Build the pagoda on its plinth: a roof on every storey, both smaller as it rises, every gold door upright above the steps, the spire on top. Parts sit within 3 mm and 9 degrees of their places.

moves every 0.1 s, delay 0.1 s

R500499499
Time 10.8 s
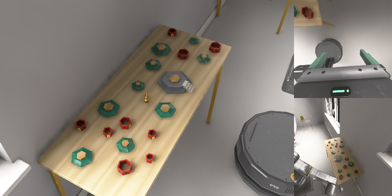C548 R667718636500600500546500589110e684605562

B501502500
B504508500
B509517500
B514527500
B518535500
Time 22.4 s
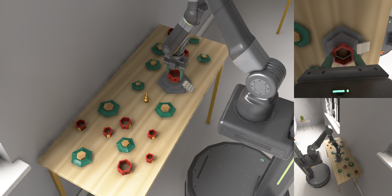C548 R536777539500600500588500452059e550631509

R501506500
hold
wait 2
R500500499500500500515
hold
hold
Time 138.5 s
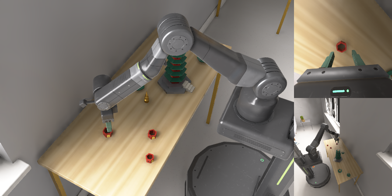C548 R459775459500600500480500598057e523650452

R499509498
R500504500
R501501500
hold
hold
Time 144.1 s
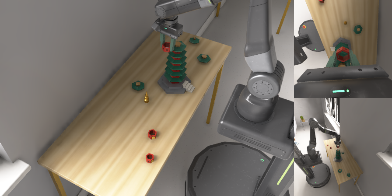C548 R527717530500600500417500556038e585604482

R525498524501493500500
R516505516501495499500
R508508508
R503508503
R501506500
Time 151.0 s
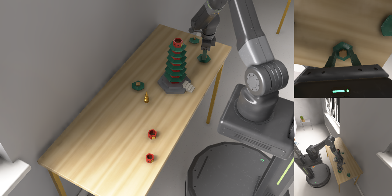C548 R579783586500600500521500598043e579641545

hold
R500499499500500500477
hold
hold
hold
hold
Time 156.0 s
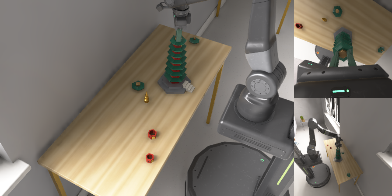C548 R536717539501600500498500600025e587604484

R501501500500500501515
hold
hold
hold
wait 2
R500496499
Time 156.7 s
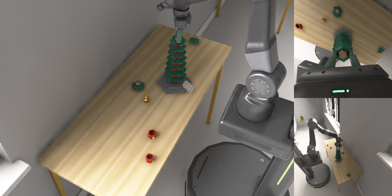C548 R536717539500600500498500600040e587604485

R500493498
R499489494
R497486488500499500514
R493487476500498500500
R489492466500498500500
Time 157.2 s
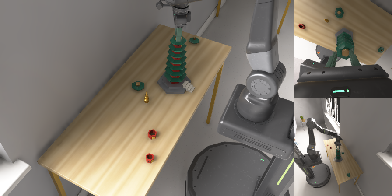C548 R535712534500600500497500600040e590602480

R486502459500497500500
R485512456500496500500
R486523457500496500500
R487530459500497500500
R487534461499497500500
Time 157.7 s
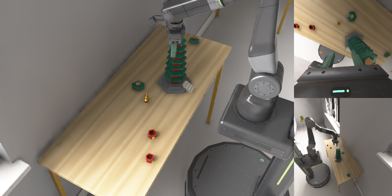C548 R527720512500600501491500600054e588602475

R487535462499497500500
R488536463500497500500
R488536463500497501500
R488535462499496501500
R488535462499496501500
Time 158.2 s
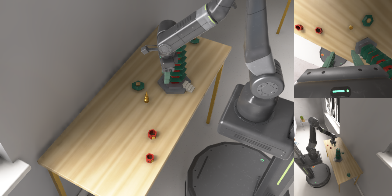C548 R520739492500600500485500599054e572607470

R488536462500497500500
R488536463500497500500
R487535463499496501500
R487535463499496501500
R488535463500497500500
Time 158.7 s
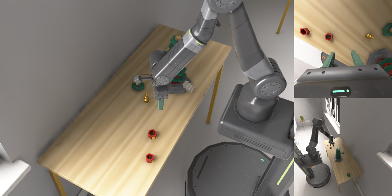C548 R513759471500600500478500598054e553618459

R489534464500497500500
R490532469
R493529476499498501500
R495523485
R498517493
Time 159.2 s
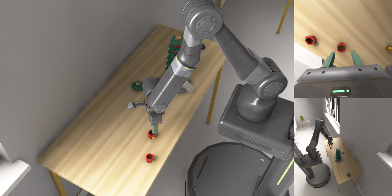C548 R508775457500600500474500597054e540630448

R500510498500499500500
R501504500
R501501501
hold
hold
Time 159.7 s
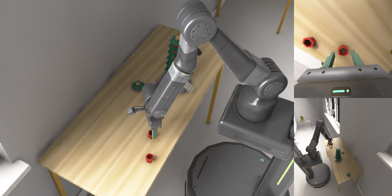C548 R508778456500600500473500596054e538633447

R501499500
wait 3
R502499501
hold
R501499501
hold
hold
R501509501
R501518501
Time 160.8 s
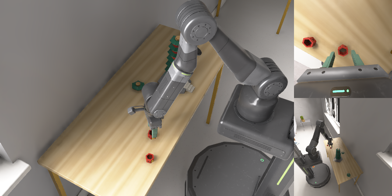C548 R508779456500600500473500596054e537634447

R501518501
R501512500
R501506500
hold
hold
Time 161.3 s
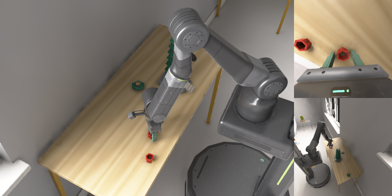C548 R508786456500600500473500596054e533638446

R501499500500500500477
hold
hold
hold
hold
hold
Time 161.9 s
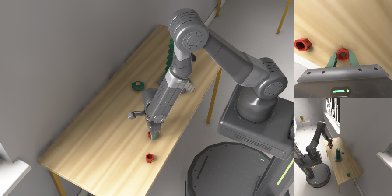C548 R508786456500600500473500596035e533638446

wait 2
R501497501500500500492
R502493503
R504484508500498501500
R506477514500496501500
R508469523500494500500
R511464531500492499500
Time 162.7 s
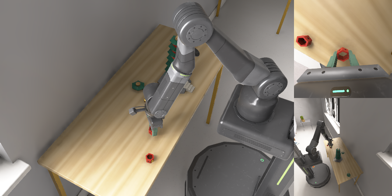C548 R509778461500600500470500595035e539630451

R513461535500490500500
R514461537500489500500
R514461537500489500500
R514461537500489500500
R514461537501489500500
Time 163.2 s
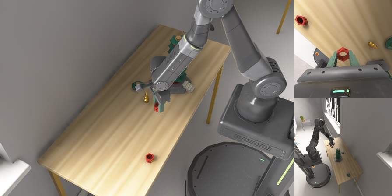C548 R516758479500600499452500588035e557615466

R514461538501490500500
R514462538500490500500
R513462537500489500500
R513461537501489499500
R514461537501489499500
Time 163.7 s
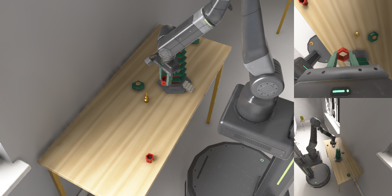C548 R523737499500600499436500577035e576606474

R513462537500489500500
R513462537500489500500
R513461537501490500500
R513462537501490500500
R514467538501489500500
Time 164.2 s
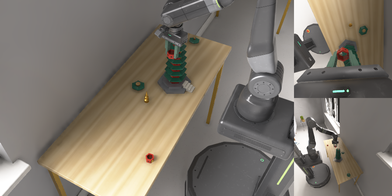C548 R530717519500600500422500563035e591602477

R514474539500489499500
R513485536500491499500
R511496530500493500500
R507504519501496500500
R504508510501498500500
